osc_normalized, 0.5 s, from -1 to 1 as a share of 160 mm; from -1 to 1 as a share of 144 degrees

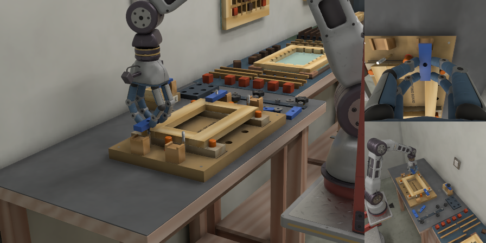R 763 195 72, 2 0 -100, 100 3 2, 18, tips 19 -17 146, 18 18 146, -18 17 146, -18 -18 146. Base. Camera -60 1215 531, 55 -77 -34, -82 -57 -5

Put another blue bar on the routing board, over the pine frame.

[0.001, -0.002, -0.077, 0.000, 0.000, 0.000, 0.94, 0.000, 0.000, 0.000, 0.000, 0.000, 0.000, 0.000, 0.000, 0.000, 0.000, 0.000, 0.000, 0.000, 0.000, 0.000]
